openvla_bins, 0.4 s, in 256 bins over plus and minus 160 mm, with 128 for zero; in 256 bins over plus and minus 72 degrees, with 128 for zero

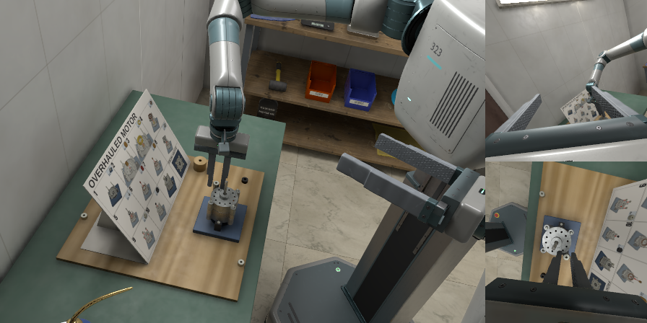R -69 55 1157, -13 72 68, -98 -19 1, 22. L 181 -12 624, -76 -47 45, 60 -24 76, 128. Base. Camera 1783, 13 -72 -68

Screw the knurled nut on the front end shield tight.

128 128 127 123 158 156 19 128 128 128 128 128 128 255 128 128 128
